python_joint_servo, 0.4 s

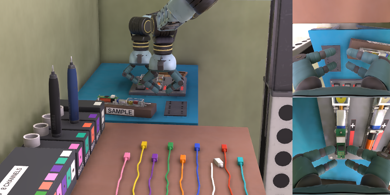R joints 31 22 -65 89 39 -82 -124, 398 -57 26, 0 7 -100, -100 0 0, 22, tips 19 -19 109, 19 19 109, -19 16 109, -19 -17 109. L joints 54 61 -99 124 -129 69 70, 302 207 74, 0 0 -100, 100 -3 0, 20, tips 18 18 109, 19 -19 109, -19 -18 109, -19 18 109. Torso joints 875. Base. Camera 222 1682 526, 8 -95 -30, -100 -9 0
right.servo_j([0.538, 0.381, -1.126, 1.547, 0.686, -1.424, -2.159])
right.gripper.move(0.022)
right.move_thumb(0.019, -0.019, 0.109)
right.move_index(0.019, 0.019, 0.109)
right.move_middle(-0.019, 0.016, 0.109)
right.move_ring(-0.019, -0.017, 0.109)
left.servo_j([0.949, 1.073, -1.723, 2.171, -2.245, 1.198, 1.221])
left.gripper.move(0.020)
left.move_thumb(0.018, 0.018, 0.109)
left.move_index(0.019, -0.019, 0.109)
left.move_middle(-0.019, -0.018, 0.109)
left.move_ring(-0.019, 0.018, 0.109)
torso.move(0.875)
base.move(0.000, 0.000, 0.000)

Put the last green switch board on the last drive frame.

right.servo_j([0.535, 0.385, -1.118, 1.561, 0.684, -1.436, -2.133])
right.move_thumb(0.019, -0.020, 0.109)
right.move_index(0.019, 0.020, 0.109)
right.move_middle(-0.019, 0.018, 0.108)
right.move_ring(-0.019, -0.019, 0.110)
left.move_thumb(0.019, 0.019, 0.109)
left.move_index(0.019, -0.018, 0.109)
left.move_middle(-0.019, -0.017, 0.109)
